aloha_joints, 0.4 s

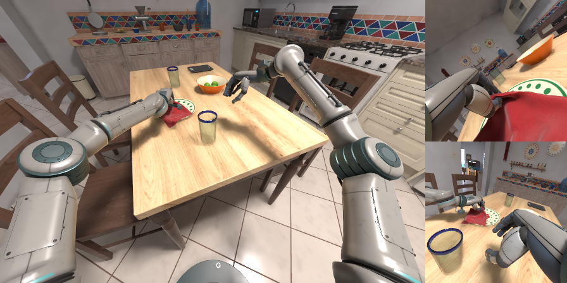R joints 101 34 105 56 -40 -81 23, 678 -95 174, -12 49 -86, 85 50 17, 39, tips 15 21 122, 21 75 123, 4 75 123, -13 76 120, -28 77 107. L joints 107 27 60 57 36 29 -110, 847 191 68, 60 0 -80, -80 -2 -60, 0, tips 15 -44 119, 22 -57 122, 4 -57 122, -13 -52 119, -28 -55 107. Torso joints 548. Camera 132 -3 439, 73 -3 -69, -4 -100 0
[1.874, 0.470, 1.051, 0.997, 0.635, 0.512, -1.928, 0.00, 0.015, -0.044, 0.119, 0.022, -0.057, 0.122, 0.004, -0.057, 0.122, -0.013, -0.052, 0.119, -0.028, -0.055, 0.107, 1.762, 0.589, 1.836, 0.976, -0.704, -1.406, 0.398, 0.42, 0.015, 0.021, 0.122, 0.021, 0.075, 0.123, 0.004, 0.075, 0.123, -0.013, 0.076, 0.120, -0.028, 0.077, 0.107, 0.548]

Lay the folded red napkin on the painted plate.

[1.742, 0.374, 1.134, 0.785, 0.379, 0.413, -1.717, 0.00, 0.017, -0.053, 0.115, 0.021, -0.049, 0.120, 0.004, -0.055, 0.121, -0.013, -0.052, 0.119, -0.028, -0.055, 0.107, 1.762, 0.589, 1.836, 0.976, -0.704, -1.406, 0.397, 0.43, 0.015, 0.020, 0.122, 0.021, 0.075, 0.123, 0.004, 0.075, 0.123, -0.013, 0.076, 0.120, -0.028, 0.077, 0.108, 0.548]
